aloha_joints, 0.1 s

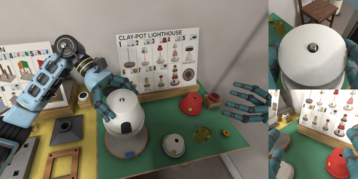R joints -18 24 53 128 108 -86 46, 375 -331 1010, 64 73 -23, 74 -67 -6, 100, tips 19 -58 131, 19 58 131, -19 58 131, -19 -58 131. L joints 51 29 -37 102 -64 101 -147, 359 31 1017, -53 -66 -54, -78 62 1, 88, tips 19 51 131, 19 -53 132, -19 -60 131, -19 58 131. Torso joints 632. Base. Camera 132 -3 1330, 67 -2 -74, -3 -100 0
[0.892, 0.505, -0.642, 1.785, -1.117, 1.758, -2.566, 0.79, 0.019, 0.051, 0.131, 0.019, -0.053, 0.132, -0.019, -0.060, 0.131, -0.019, 0.058, 0.131, -0.308, 0.428, 0.930, 2.226, 1.880, -1.507, 0.797, 0.89, 0.019, -0.058, 0.131, 0.019, 0.058, 0.131, -0.019, 0.058, 0.131, -0.019, -0.058, 0.131, 0.632, 0.000, 0.000, 0.000]

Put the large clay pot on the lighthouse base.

[0.798, 0.525, -0.672, 1.780, -1.184, 1.731, -2.670, 0.65, 0.019, 0.024, 0.130, 0.019, -0.009, 0.128, -0.019, -0.009, 0.128, -0.019, 0.008, 0.128, -0.201, 0.640, 0.674, 2.060, 1.697, -1.451, 0.769, 0.69, 0.019, -0.050, 0.132, 0.019, 0.047, 0.134, -0.019, 0.047, 0.134, -0.019, -0.046, 0.133, 0.632, 0.000, 0.000, 0.000]
